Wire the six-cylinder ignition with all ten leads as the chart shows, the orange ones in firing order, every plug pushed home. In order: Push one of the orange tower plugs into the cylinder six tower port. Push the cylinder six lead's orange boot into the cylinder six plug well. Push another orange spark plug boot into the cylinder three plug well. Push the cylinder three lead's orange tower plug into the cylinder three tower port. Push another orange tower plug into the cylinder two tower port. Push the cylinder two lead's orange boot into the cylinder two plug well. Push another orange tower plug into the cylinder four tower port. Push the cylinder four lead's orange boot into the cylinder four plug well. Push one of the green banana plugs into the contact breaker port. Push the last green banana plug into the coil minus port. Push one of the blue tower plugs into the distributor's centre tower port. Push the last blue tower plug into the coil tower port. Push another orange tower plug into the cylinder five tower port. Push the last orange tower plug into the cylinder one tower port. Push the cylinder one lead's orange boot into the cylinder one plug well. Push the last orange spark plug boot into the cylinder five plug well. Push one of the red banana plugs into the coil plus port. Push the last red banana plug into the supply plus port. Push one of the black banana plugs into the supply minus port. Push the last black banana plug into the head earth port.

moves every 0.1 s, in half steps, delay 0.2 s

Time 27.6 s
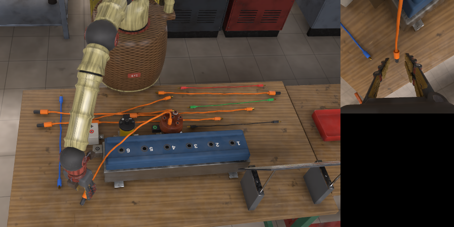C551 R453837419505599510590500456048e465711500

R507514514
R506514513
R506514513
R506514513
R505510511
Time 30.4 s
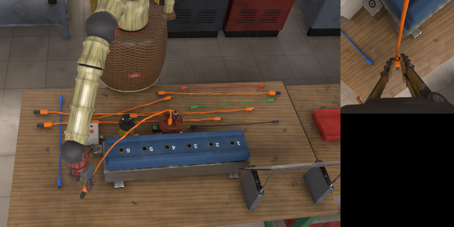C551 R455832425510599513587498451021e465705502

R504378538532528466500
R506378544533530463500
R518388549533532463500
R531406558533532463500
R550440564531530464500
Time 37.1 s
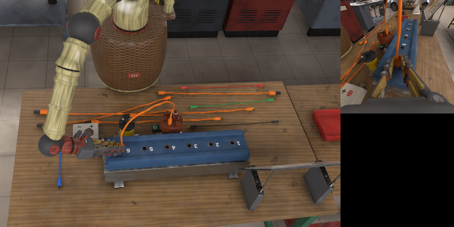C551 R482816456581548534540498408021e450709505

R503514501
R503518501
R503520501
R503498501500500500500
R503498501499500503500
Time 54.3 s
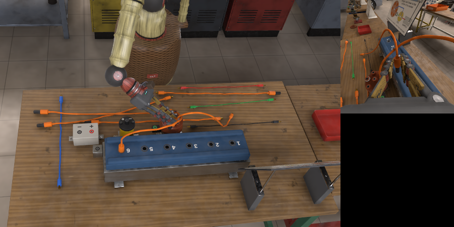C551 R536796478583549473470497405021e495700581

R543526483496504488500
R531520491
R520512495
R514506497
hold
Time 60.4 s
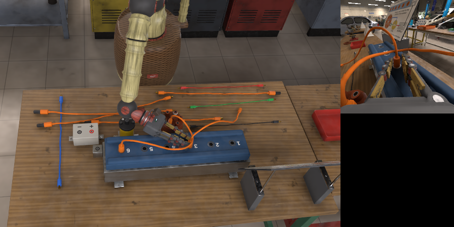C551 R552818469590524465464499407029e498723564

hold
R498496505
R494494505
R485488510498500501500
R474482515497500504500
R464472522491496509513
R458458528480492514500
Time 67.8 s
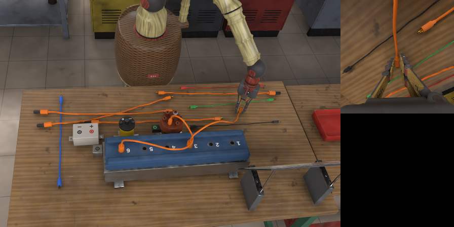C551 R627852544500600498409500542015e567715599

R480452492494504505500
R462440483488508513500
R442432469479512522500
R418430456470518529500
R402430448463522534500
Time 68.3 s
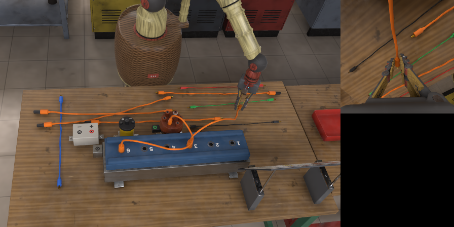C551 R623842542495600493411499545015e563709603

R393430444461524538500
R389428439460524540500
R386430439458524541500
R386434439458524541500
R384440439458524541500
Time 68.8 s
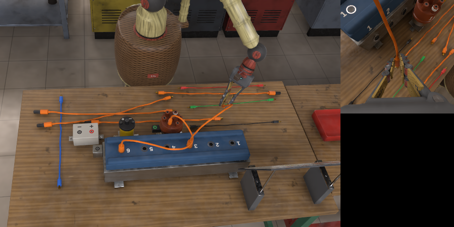C551 R597823527463587467423491563015e558702608

R383448440458524541500
R388464442461524538500
R396480445465520533500
R412496455472514525500
R427510467482510518500
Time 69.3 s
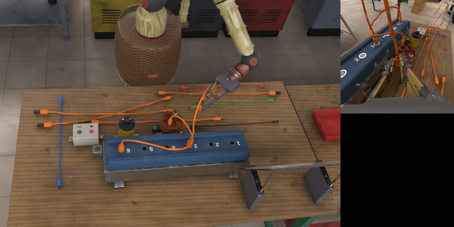C551 R570810512432556453439494579015e558707602

R448516477489506510500
R468518485
R479512493
R487506496
R493502499
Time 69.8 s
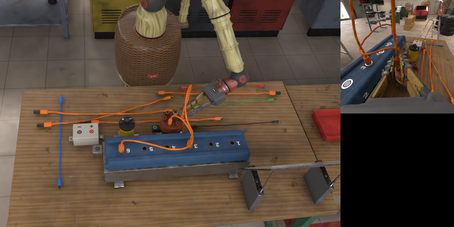C551 R551812500419535452449499586015e557716593

hold
hold
R496496502
hold
hold
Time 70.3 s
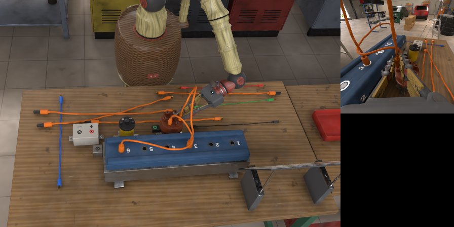C551 R549813500419535452449499586015e557716592

hold
Re500520500
hold
hold
R496498502
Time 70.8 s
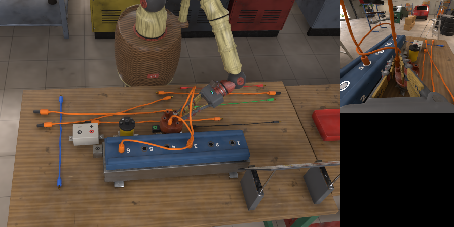C551 R549813500419535452449499586015e556717592

R494500501
R491500500498500501500
R491500500
R491502500
R493502499
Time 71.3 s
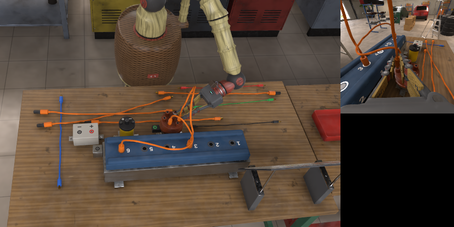C551 R548814499419534452449500586015e556717592

R496502500
R496502500
R496504500
R496506502
R497506504
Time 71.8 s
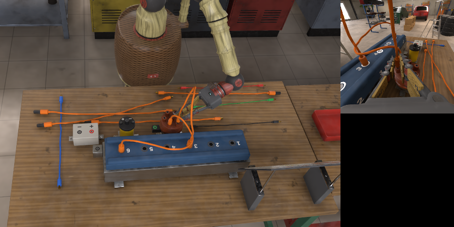C551 R547815499419534452449500586015e556718592

R499508503
R499510503
R497512504
R496510502
R496512502
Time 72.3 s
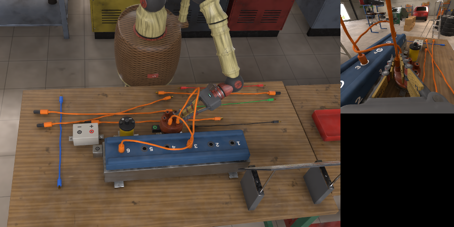C551 R547817499419533452449500586015e557720591

R496512502
R496514502
R496514502
R496514502
R496512502
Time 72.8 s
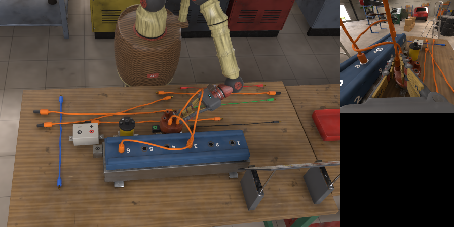C551 R548819499419533452449500586015e558721590

R496514502
R496516502
R496518502
R496520502
R498498501502500499500
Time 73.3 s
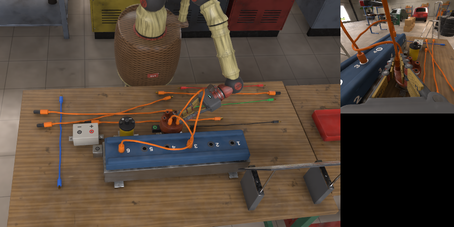C551 R548819499418532452449500586015e558722590

R496498502
hold
hold
hold
hold
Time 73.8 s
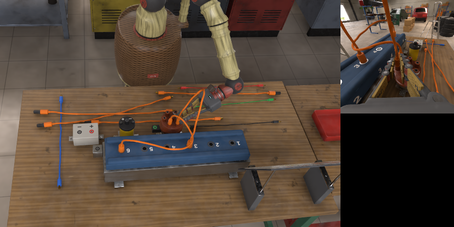C551 R548819499418532452449500586015e558721590

R497496504503498496500
hold
R497496504
R497494504
hold
hold
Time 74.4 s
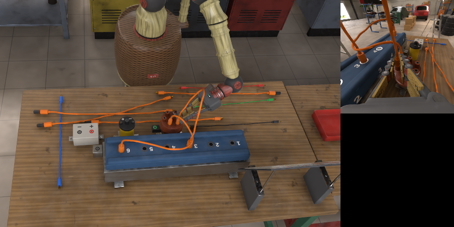C551 R547819499419534452448500586015e557720591

R497494504500502500510
R497496504500502500508
hold
hold
hold
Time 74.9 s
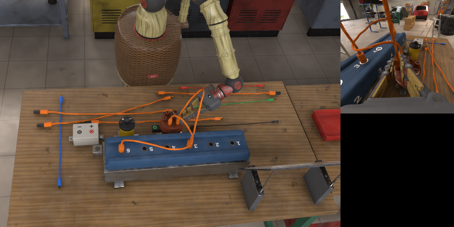C551 R547819499419534452449500586018e557720591

hold
hold
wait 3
R500494504
R505492506
R513488512
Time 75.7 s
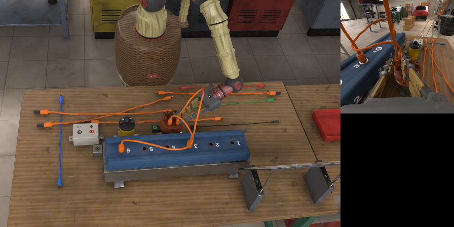C551 R547819499419534452449500586023e557720590

R522486518501500497500
R533486530503502487519
R542486548507506474500
R535486565513508460500
R520490580520512445500
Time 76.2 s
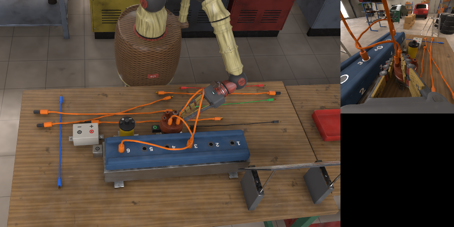C551 R553817503420537453449501586023e558717594

R495494583523514435500
R468496579525516429500
R446506570526518427500
R432520561528518426500
R430536548526516427500
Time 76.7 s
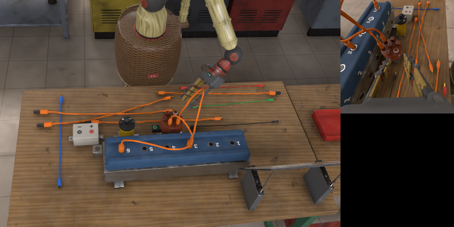C551 R556816521441574468459507591042e541696610

R440552537524514432500
R447564529522514437500
R460574522519514444500
R471578517514512453500
R481570512509508469500
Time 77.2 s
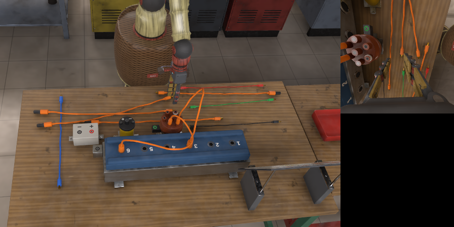C551 R539828536504600496479504598042e518688614

R488556508504504482500
R496536504502502490500
R497520504
R499508503
hold
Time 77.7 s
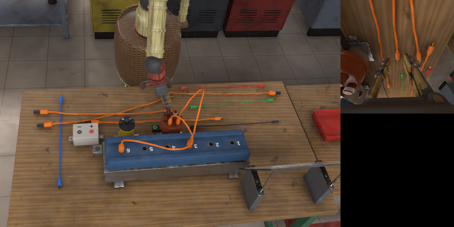C551 R535845538531595504486500599042e511698602

hold
R498496501500500500482
R498500501
R499504503499498503500
R500508504
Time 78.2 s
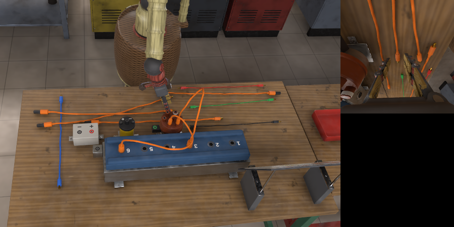C551 R535847538531595504486500599042e511699601

R500508504
R499508503501500502500
R498508501
R498508501
R497508504
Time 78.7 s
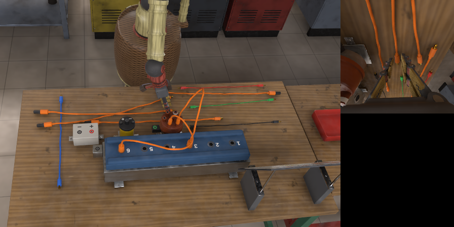C551 R535850539529596504485500599024e512700600

R499506503
R499506503
R498508501
R498508501
R498508501
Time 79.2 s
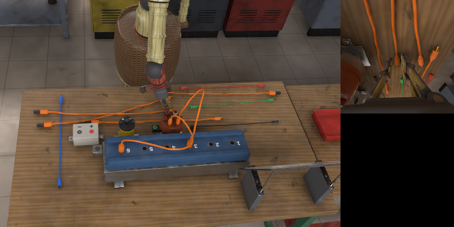C551 R535852539529596504485500599024e512701598

R499508503
R499496503
hold
R498498501
hold
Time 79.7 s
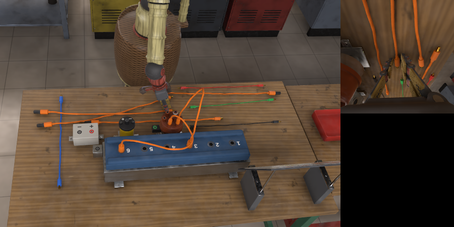C551 R535853539529596505485500599024e512702597

hold
hold
hold
R499498503500500500476
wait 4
R498498501
hold
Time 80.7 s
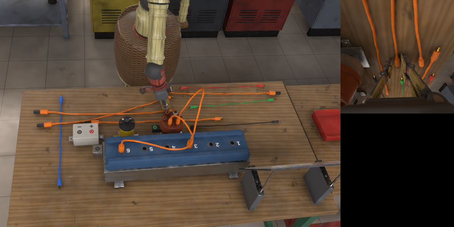C551 R535853539529596505486500599023e512702598

R498498501
hold
hold
hold
hold
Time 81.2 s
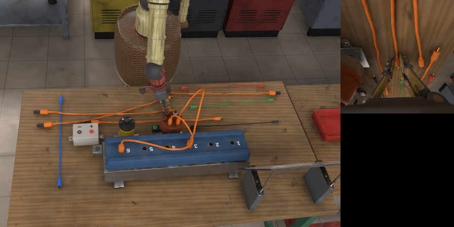C551 R535854539529596505486500599016e512702597

R498494501
R498486501
R497476504498498501500
R496468506
R495454512498500505500
R492442515497500508500
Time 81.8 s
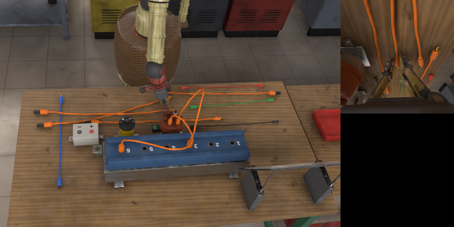C551 R535852539529596504485500599015e512701599

R488428520496498511500
R486416525497496513500
R482402531497496517500
R480392535496496520500
R475384539494496523500
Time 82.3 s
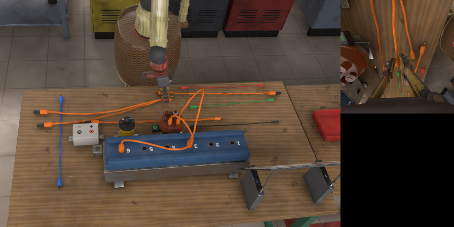C551 R533835543521598501484503599015e512690614

R473380545493494526500
R471376546493494526500
R471378544494496528500
R474388538494496528500
R479404526493494530500
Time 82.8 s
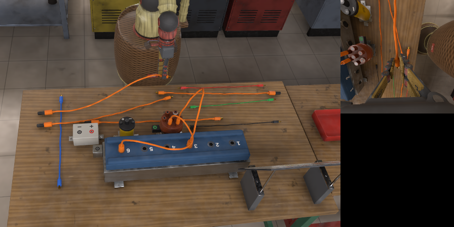C551 R526804554500600493479507597015e511678645

R486426507492494533500
R493446490489494537500
R503468474488494538500
R512488461487494540500
R520510441486492543500
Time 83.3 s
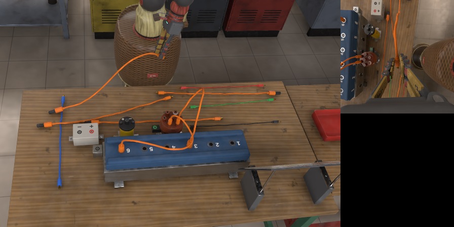C551 R521781559472595483471509595015e506675660

R526530427484492544500
R532552412482490545500
R536564403483490547500
R535566404482490545500
R530564409483490542500
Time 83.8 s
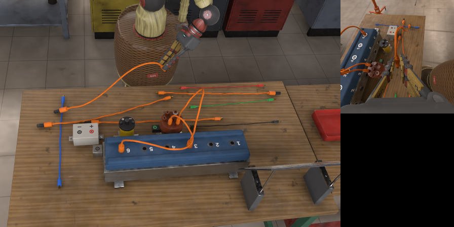C551 R527786541439573469462508592015e520679636

R520560420485490537500
R513554428487490531500
R507546438488492526500
R502540450490494521500
R496532462494494514500
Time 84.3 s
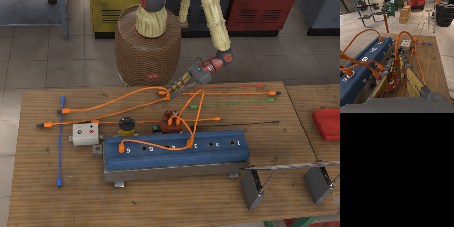C551 R536803517420542456453504588015e545699605

R493526472496496511500
R487518484
R487512491499498503500
R489506496
R491502500
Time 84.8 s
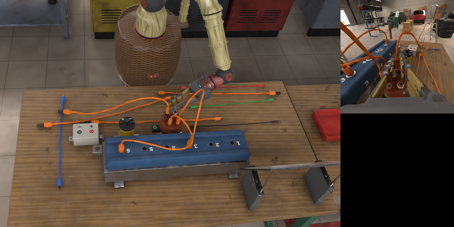C551 R535812506417529452450502587015e552711594

hold
hold
R498496501
hold
hold
hold
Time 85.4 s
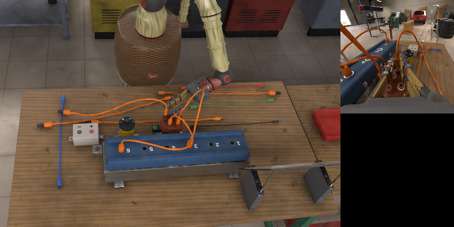C551 R534813505417529451450502586015e551712594

hold
R496498502
R496500502
R498502501499500503500
R498502501
R498504501500500504500
R496504500
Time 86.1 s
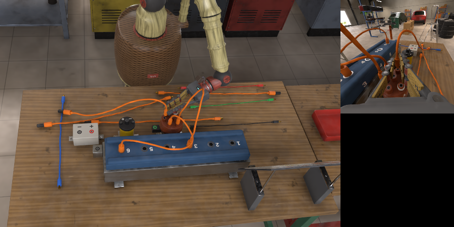C551 R534813505417528451450502586015e552712593

R496504500
R494502501
R494502501
R496504500
R498506501
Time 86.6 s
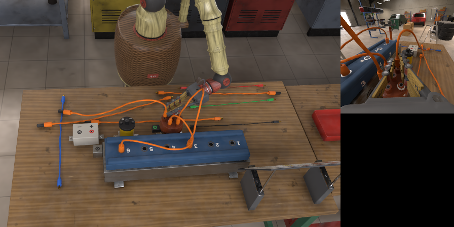C551 R533815505417526451450501586015e552714592

R499508503
R499510503
R498512501
R498510501
R498510501
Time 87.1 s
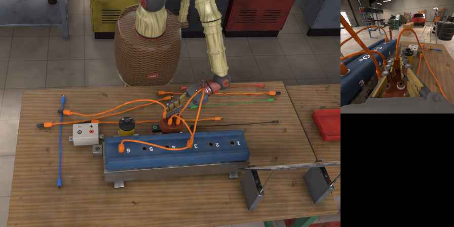C551 R533817505416526451450501587015e553716591

R498512501
R498512501
R498514501
R498510501
R498510501
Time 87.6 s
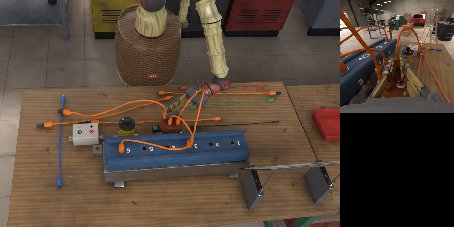C551 R533819505416525451450501587015e554718590

R498514501
hold
R496518502
hold
R498498501501500497500
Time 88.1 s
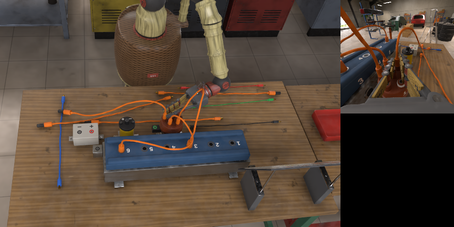C551 R534819505416524451450501587015e554718589

hold
R496496502
hold
hold
hold
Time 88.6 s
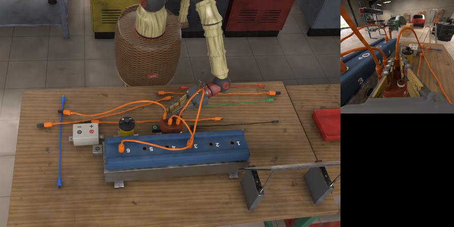C551 R534819505416525452450500587015e554718589

R496496502500498496500
hold
R496494502
hold
hold
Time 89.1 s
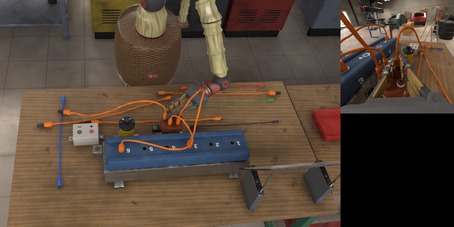C551 R533819505417527451449501586015e553716590

R496494502500500500510
R496494502500500500508
hold
hold
hold
